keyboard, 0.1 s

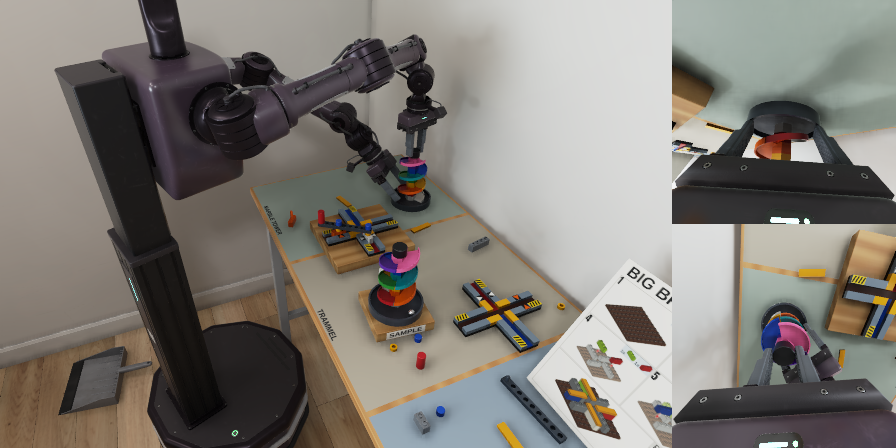R 218 619 1201, 0 100 0, -80 0 -60, 31. L 184 761 1214, 61 76 -23, 35 0 94, 85. Base. Camera 797, -1 59 81, 100 2 0

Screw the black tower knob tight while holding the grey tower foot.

R> e12 x6
